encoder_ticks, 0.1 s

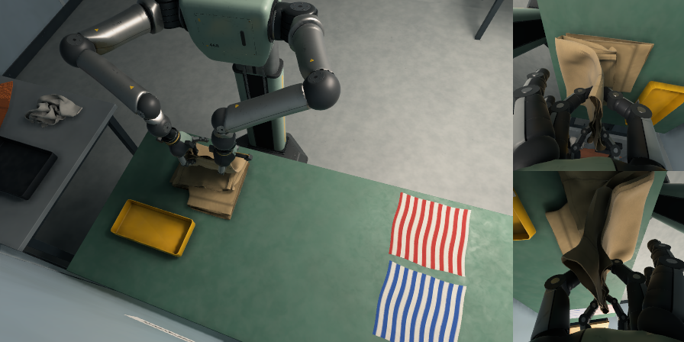R joints 104 30 -113 110 -61 14 -9, 468 -75 212, -10 20 -97, -99 0 10, 2, tips 0 -12 143, 23 78 145, 0 8 145, -23 81 144. L joints 104 27 -113 108 -60 14 -7, 466 51 211, -10 -20 -97, 99 0 -10, 1, tips 0 11 143, 23 -78 145, 0 -8 145, -23 -78 145. Torso joints 823. Base. Camera 983 436 1280, -43 -22 -88, -28 95 -10
3235,2391,762,3294,1359,2209,1941,2,0,-12,143,23,78,145,0,8,145,-23,81,144,3232,2350,766,3280,1368,2210,1968,1,0,11,143,23,-78,145,0,-8,145,-23,-78,145,823,0,0,2048

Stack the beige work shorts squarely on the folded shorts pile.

3204,2357,739,3201,1373,2239,1887,0,0,12,130,23,78,145,0,-26,122,-23,82,144,3203,2320,738,3188,1383,2243,1913,0,0,-12,130,23,-78,145,0,26,122,-23,-78,145,823,0,0,2048
